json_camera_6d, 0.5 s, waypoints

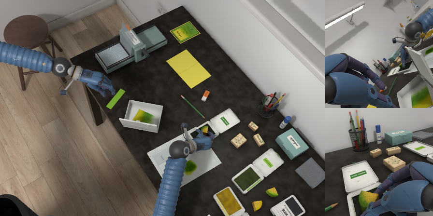R 194 115 1687, 11 -33 94, 98 18 -5, 17, tips 16 17 144, 15 64 143, 6 35 80, -9 32 70. L -247 -66 1601, 49 50 71, -85 9 52, 22, tips 16 -15 145, 15 -69 142, 6 -34 79, -9 -31 70. Camera 1568, 4 -48 -88
{"right": {"position": [0.194, 0.115, 1.687], "rotation": [0.149, -0.929, -0.339, 0.983, 0.177, -0.053], "gripper": 0.017, "thumb": [0.016, 0.017, 0.144], "index": [0.015, 0.064, 0.143], "middle": [0.006, 0.035, 0.080], "ring": [-0.009, 0.032, 0.070]}, "left": {"position": [-0.247, -0.066, 1.601], "rotation": [-0.190, 0.862, -0.469, -0.850, 0.094, 0.518], "gripper": 0.022, "thumb": [0.016, -0.015, 0.145], "index": [0.015, -0.069, 0.142], "middle": [0.006, -0.034, 0.079], "ring": [-0.009, -0.031, 0.070]}}

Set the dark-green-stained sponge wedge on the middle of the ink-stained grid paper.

{"right": {"position": [0.195, 0.110, 1.678], "rotation": [0.150, -0.929, -0.339, 0.983, 0.178, -0.054], "gripper": 0.000, "thumb": [0.015, 0.024, 0.144], "index": [0.015, 0.057, 0.141], "middle": [0.006, 0.035, 0.076], "ring": [-0.009, 0.032, 0.066]}, "left": {"position": [-0.247, -0.066, 1.601], "rotation": [-0.190, 0.863, -0.468, -0.850, 0.094, 0.518], "gripper": 0.022, "thumb": [0.015, -0.014, 0.145], "index": [0.015, -0.069, 0.142], "middle": [0.006, -0.034, 0.080], "ring": [-0.009, -0.032, 0.070]}}
